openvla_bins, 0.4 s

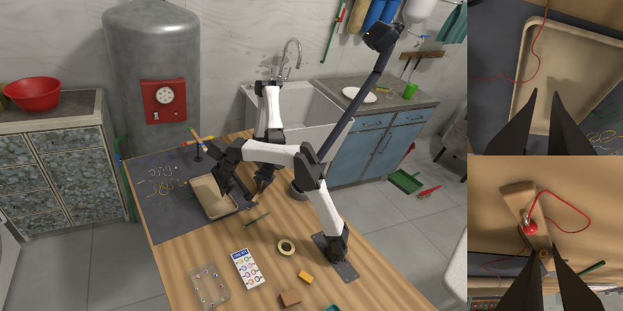R 120 154 1148, -36 91 19, 87 40 -30, 17. L -35 157 1058, -28 59 76, -83 25 -50, 19. Camera 854, 8 -76 -64

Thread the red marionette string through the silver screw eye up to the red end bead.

128 128 128 128 128 128 23 129 132 132 127 129 127 65
